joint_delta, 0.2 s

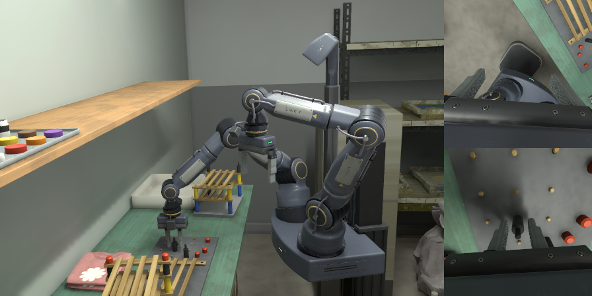R joints -31 63 -38 79 19 49 101, 555 -117 39, 0 0 -100, -97 24 0, 33. L joints -54 -12 -26 95 -23 104 54, 298 242 410, 0 0 -100, 50 -87 0, 110. Torso joints 566. Base. Camera 556 1429 793, -13 -96 -24, -99 14 -4

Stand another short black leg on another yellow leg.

R503505502502502492498500
